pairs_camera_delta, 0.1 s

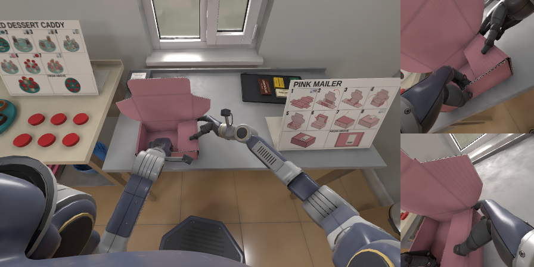R -34 -19 726, -91 31 28, -1 -68 73, 96, tips 16 -7 123, 24 104 124, 6 106 126, -10 41 66, -21 39 59. L -128 89 679, 0 49 87, 7 87 -49, 0, tips 15 -41 123, 26 -52 125, 5 -53 124, -11 -43 56, -22 -42 51. Base. Head 10 57. Camera 1429, 0 -55 -83

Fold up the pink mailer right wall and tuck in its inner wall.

R: position x=+0 y=+0 z=+3 rotation rx=+0.8 ry=+0.0 rz=-0.5 thumb thumb_x=-6 thumb_y=+0 thumb_z=+0 index index_x=+0 index_y=-1 index_z=+0 middle middle_x=+0 middle_y=+0 middle_z=+0 ring ring_x=+0 ring_y=-1 ring_z=-1 little little_x=+0 little_y=-1 little_z=-1 | L: position x=-1 y=-5 z=-9 rotation rx=-2.1 ry=+0.0 rz=+0.0 thumb thumb_x=+0 thumb_y=+1 thumb_z=+0 index index_x=+0 index_y=-1 index_z=+0 middle middle_x=+0 middle_y=-1 middle_z=+0 ring ring_x=+0 ring_y=+0 ring_z=+0 little little_x=+0 little_y=+0 little_z=+0 | base forward=+0 left=+0 turn_left=+0.0
